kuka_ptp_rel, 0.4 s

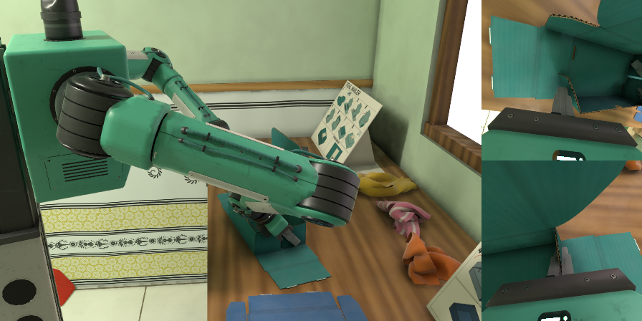R joints 70 29 -114 111 -162 76 -70, 545 -101 24, 64 -5 -76, -7 -100 0, 2. L joints 79 50 -115 116 65 -42 70, 479 162 47, 13 -35 -93, -10 -94 34, 0. Torso joints 691. Base. Camera 16 -983 674, 36 85 -38, 92 -40 -1

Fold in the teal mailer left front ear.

R: PTP_REL {A1 0.03, A2 0.00, A3 0.00, A4 0.14, A5 -0.02, A6 0.14, A7 0.03}
R: GRIP(0.0)
L: PTP_REL {A1 -0.24, A2 -8.11, A3 1.20, A4 -2.24, A5 2.58, A6 -2.25, A7 5.02}
